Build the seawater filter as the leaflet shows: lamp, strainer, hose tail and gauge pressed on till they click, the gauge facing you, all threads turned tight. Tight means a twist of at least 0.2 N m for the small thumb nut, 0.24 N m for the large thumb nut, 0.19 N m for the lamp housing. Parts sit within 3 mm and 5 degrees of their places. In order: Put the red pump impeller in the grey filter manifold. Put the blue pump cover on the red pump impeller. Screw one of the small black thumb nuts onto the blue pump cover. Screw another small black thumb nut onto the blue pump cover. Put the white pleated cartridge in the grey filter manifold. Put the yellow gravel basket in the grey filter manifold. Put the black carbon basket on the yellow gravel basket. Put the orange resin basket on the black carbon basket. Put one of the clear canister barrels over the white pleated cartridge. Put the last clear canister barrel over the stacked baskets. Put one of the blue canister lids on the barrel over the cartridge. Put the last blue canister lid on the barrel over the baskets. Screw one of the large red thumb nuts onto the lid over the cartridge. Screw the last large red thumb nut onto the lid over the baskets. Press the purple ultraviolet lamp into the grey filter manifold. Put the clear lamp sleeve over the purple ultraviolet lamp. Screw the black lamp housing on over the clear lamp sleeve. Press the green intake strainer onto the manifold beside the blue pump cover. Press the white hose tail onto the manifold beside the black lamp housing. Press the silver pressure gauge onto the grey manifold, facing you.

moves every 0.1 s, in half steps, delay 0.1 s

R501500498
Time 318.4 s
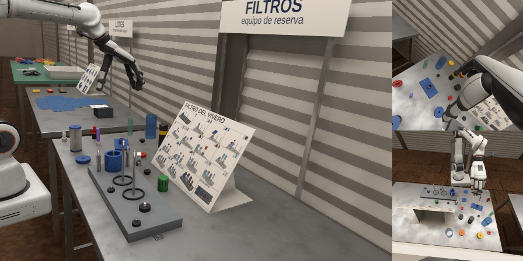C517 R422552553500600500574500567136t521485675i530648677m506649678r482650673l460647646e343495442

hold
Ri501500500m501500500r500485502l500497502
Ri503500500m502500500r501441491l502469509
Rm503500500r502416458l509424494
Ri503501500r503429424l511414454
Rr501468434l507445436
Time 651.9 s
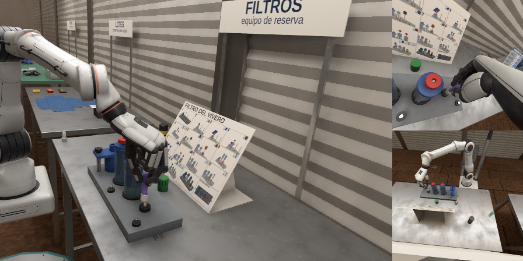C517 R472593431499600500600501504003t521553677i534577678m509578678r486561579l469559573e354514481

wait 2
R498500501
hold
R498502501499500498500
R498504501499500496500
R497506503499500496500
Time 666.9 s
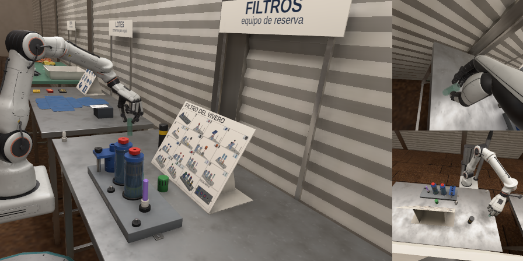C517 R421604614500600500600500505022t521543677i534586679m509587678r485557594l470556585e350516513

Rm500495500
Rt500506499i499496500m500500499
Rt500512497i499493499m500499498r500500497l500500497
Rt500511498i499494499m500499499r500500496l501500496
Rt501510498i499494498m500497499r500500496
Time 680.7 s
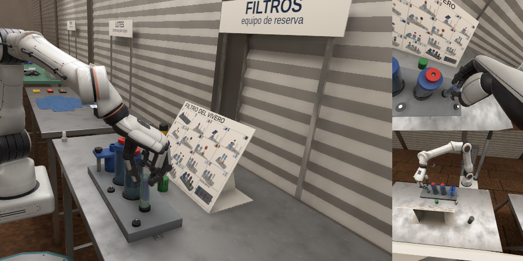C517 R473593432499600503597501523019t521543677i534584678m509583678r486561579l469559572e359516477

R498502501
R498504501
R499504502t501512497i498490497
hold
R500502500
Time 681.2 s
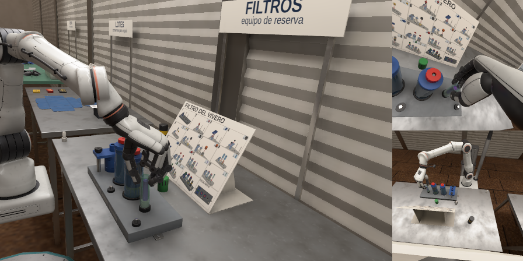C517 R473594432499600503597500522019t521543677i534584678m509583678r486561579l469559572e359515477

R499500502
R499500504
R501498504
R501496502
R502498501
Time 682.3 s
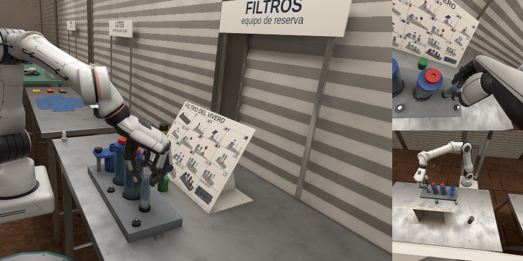C517 R473594432499600503597501523019t520543677i534584678m509583678r486561579l469559572e360516477

R502498501
R502500499
R501498498
hold
R498500499
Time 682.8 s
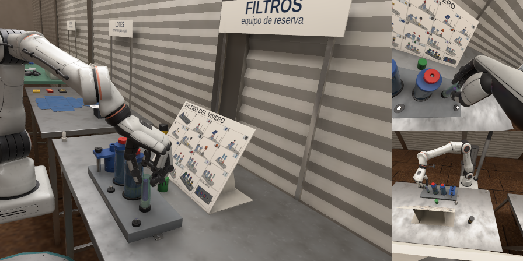C517 R474594431499600503597501523019t520543677i534584678m509583678r486561579l469559572e360516476

hold
R498502499
R499504502
hold
R498502501
R498500499t503512498
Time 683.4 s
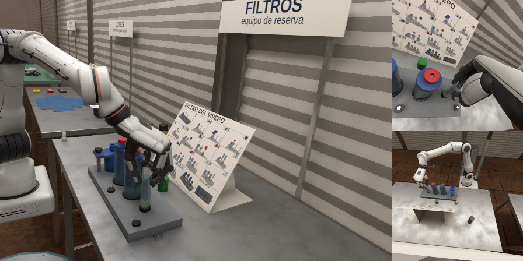C517 R474594431499600503597501523019t520543677i534584678m509583678r486561579l469559572e360516476

R499498498
hold
R496498499
hold
Rt502509497i499493497m500499499
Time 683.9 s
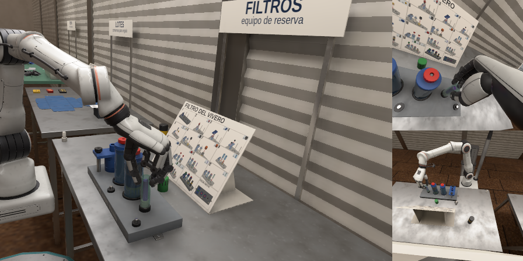C517 R473593431499600503597501523019t521543677i534584678m509583678r486561579l469559572e360516476

R500500500
R500502500
R499502502i498493498
R499504502
R498502501t502510498i498492498m500498499
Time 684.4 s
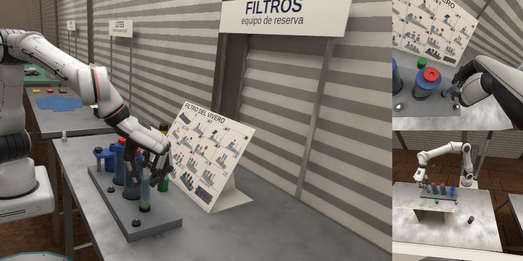C517 R473594431499600503597501523019t521543676i534584678m509584678r486561579l469559572e360516476

R498504501t502511497i498491497m500497499
R498504501t502513497i498490497
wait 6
R499502502
R498500499
R496498501
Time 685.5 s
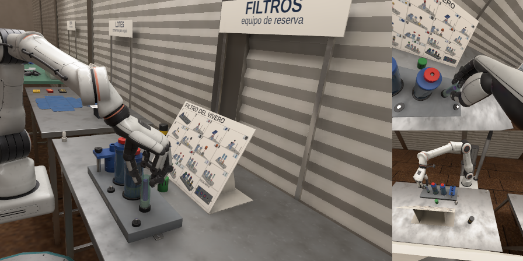C517 R473594431499600503597501523019t521544676i534584678m509583678r486561579l469559572e360516476

hold
R498502501
hold
R499504502
hold
R496500499
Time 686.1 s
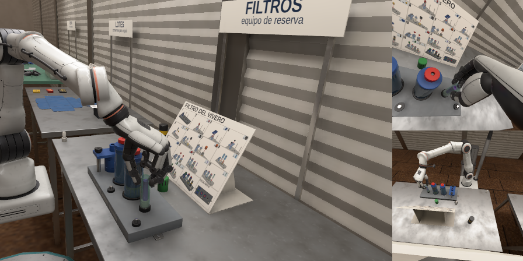C517 R473594431499600503597500522019t521544676i534584678m509583678r486561579l469559572e360516476

R498500501
hold
R499502504498500499500
hold
R498504501
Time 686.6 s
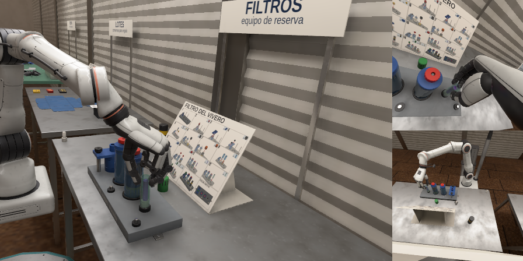C517 R473594431499600502597500522019t521544676i534584678m509583678r486561579l469559572e359516477

R498502499
R496500501
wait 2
R499502502
R499504502
hold
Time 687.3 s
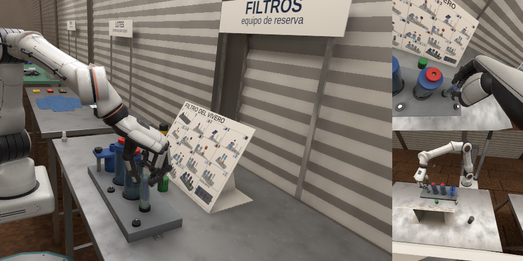C517 R473594431499600502597500522019t521544676i534584678m509583678r486561579l469559572e359515477

hold
R495500503
hold
R499500504
R501498504
hold
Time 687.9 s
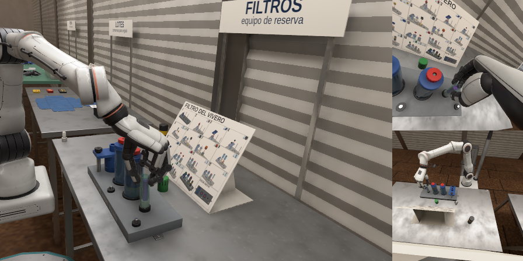C517 R472594432499600502597500522019t521544676i534584678m509583678r486561579l469559572e359515477

R501496502
hold
R499500502
R499502502
R499502502
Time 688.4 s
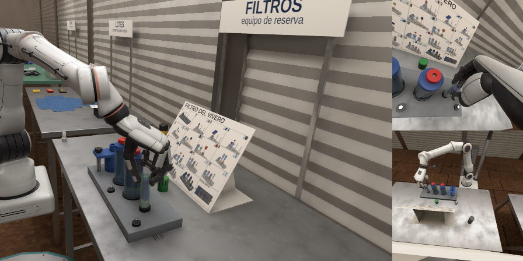C517 R473594432499600502597500522019t521544676i534584678m509583678r486561579l469559572e359515477

R499504502
R498504501
hold
R499500502
R501498502
hold
R502498501
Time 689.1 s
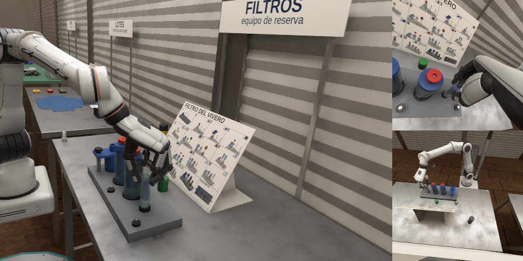C517 R473594432499600502597501522019t521544676i534584678m509583678r486561579l469559572e359515477

hold
R502498501
R500500500
R499502502
hold
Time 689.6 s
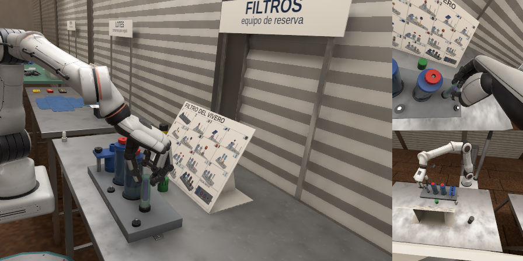C517 R474594432499600502597501522019t521544676i534584678m509584678r486561579l469559572e359516477

R498502501
hold
R502500501
hold
R502498501
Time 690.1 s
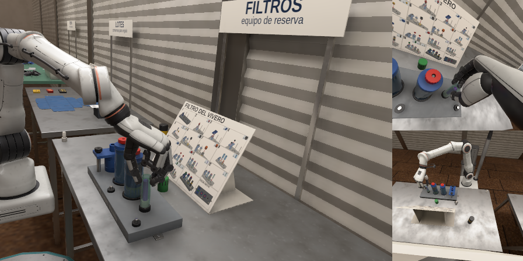C517 R474594432499600502597501522019t521544676i534584678m509584678r486561579l469559572e359516477

R501496498
hold
R498500501
R499502502
R499504502
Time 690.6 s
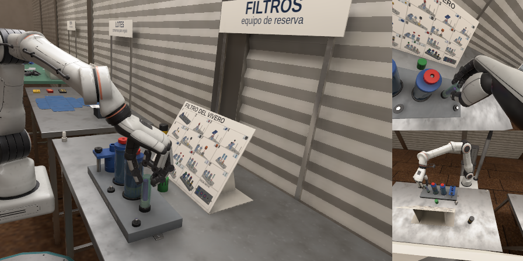C517 R474594432499600502597501522019t521544676i534584678m509584678r486561579l469559572e360516476

hold
hold
R500502500
R499500498
R499500498
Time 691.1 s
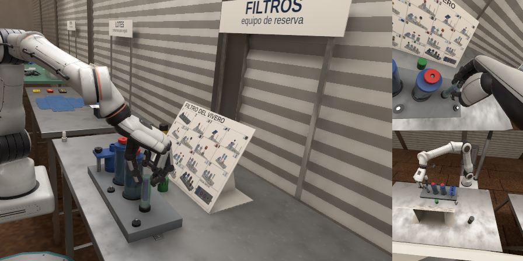C517 R474594432499600502597501522019t521544676i534584678m509584678r486561579l469559572e360516476

R501498498
R499496498
R498498499
R498502501
R499504502
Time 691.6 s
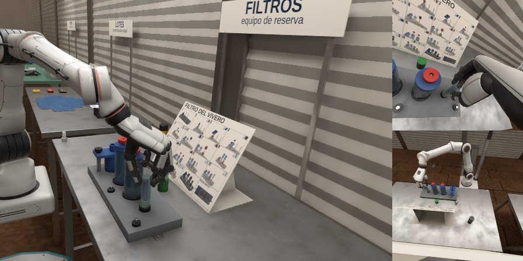C517 R474594431499600502597501522019t521544676i534584678m509584678r486561579l469559572e360516476

R499504502
hold
R498502499
R497500497
hold
R496498499
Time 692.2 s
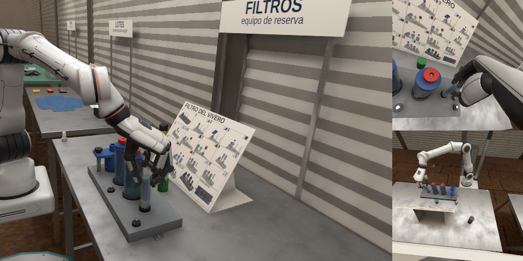C517 R474594431499600502597500522019t521544676i534584678m509584678r486561579l469559572e360516476

R496498501
hold
R498496501t502508498i499492497m500498499
R496496501
R496498501
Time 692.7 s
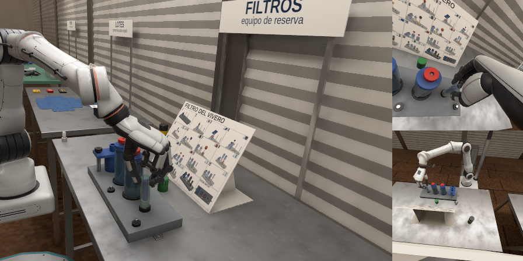C517 R473594431499600502597500522019t521543677i534584678m509584678r486561579l469559572e360516476

R498500501i498493498
R500502500
R499504502
R498504501
R500504500t502511498i498492498
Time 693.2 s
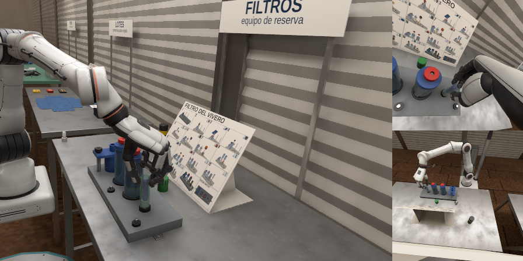C517 R473594430499600502597500522019t521543677i534584678m509583678r486561579l469559572e359516476

R498502499t502512497i498491497
R496500501t502513497m500497499
hold
R495500503
R495498503
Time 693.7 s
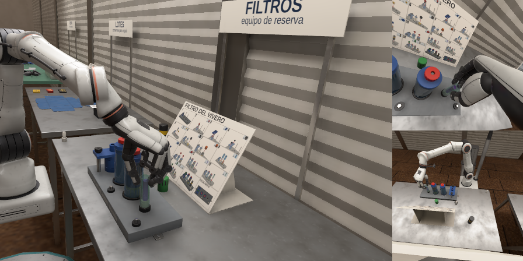C517 R473594431499600502597500522019t521543677i534584678m509583678r486561579l469559572e359516477

R498498501
R498496501t501511498m500498500
R497496503
Rm500498499
R497500503t502512497m500497499
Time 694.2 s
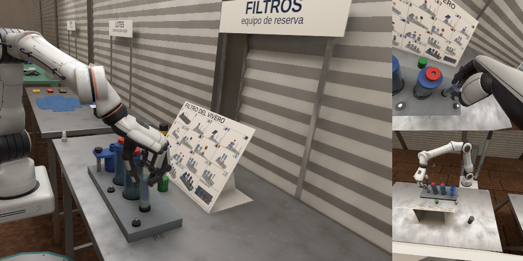C517 R472593431499600502597500522019t521543677i534584678m509584678r486561579l469559572e359515477

R498502501
R498504501
R498504501
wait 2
R499498502500500500500
hold
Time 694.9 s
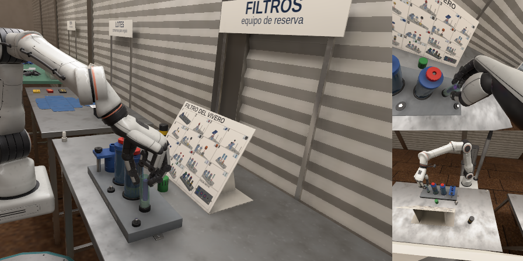C517 R472594431499600502597500522019t521543677i534584678m509583678r486561579l469559572e358515477

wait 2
Rt502508498i499494498m500498499
Rt500502500i500499500m500499500
Rt500499500i500501500m500501500
R498500499t500499500i500502500m500502500
Rt500498500i500502500m500503500
Rt500498500i500502500m500503500
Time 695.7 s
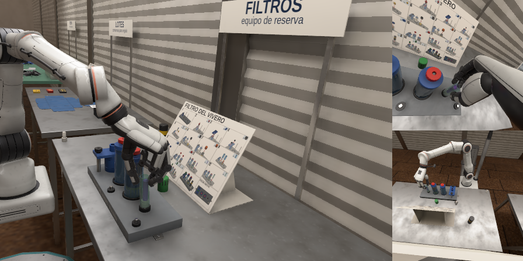C517 R472594431499600502597500522023t521542677i534586678m509585678r486561579l469559572e359515477

Rt500494500i499508500m500509500r500499502l500499502
Ri499509500m500510500r501495505l501496504
Rt501497500r500499507l500498506
Rt501500499r500499505l502497506
Rr500499503l501499508
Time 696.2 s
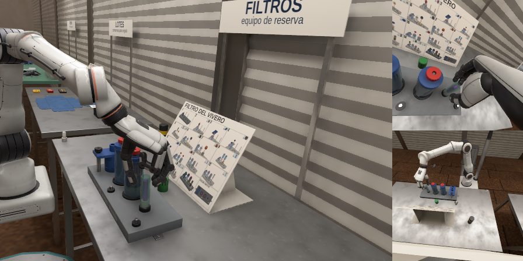C517 R472594431499600502597500522039t521536677i533596678m509596678r486558585l469556577e359515477

Rr500501505
Rr500501505
Rr499501504
hold
Rr500499502
hold
